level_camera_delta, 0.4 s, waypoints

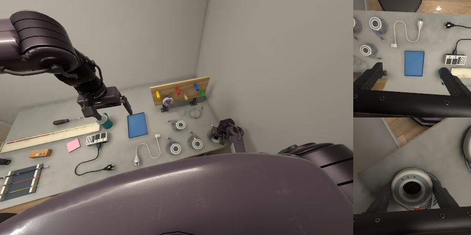R 288 813 298, 1 100 0, -98 1 17, 74. L -245 396 243, 0 100 0, -98 0 -21, 110. Camera 1639, 0 87 50, 100 0 0

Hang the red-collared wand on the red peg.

R429389532550500508490 L499500499500500500500
